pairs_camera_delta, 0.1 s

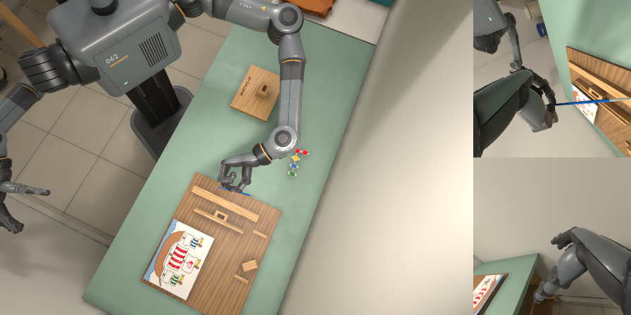R -583 149 722, 73 57 37, -53 82 -22, 96, tips 17 -13 122, 29 106 124, 6 107 125, -18 107 121. L -26 97 743, -35 93 9, 89 36 -29, 0, tips 17 -38 107, 24 -50 109, 6 -44 69, -13 -41 61. Camera 1654, 1 -26 -97

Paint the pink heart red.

R: position x=+0 y=+0 z=+0 rotation rx=+0.0 ry=+0.1 rz=+0.0 | L: position x=-40 y=+32 z=-9 rotation rx=-3.0 ry=+1.9 rz=-0.5 grip=+1 thumb thumb_x=+1 thumb_y=-3 thumb_z=-1 index index_x=+0 index_y=+4 index_z=-3 middle middle_x=+0 middle_y=+0 middle_z=+0 ring ring_x=+0 ring_y=+0 ring_z=+0
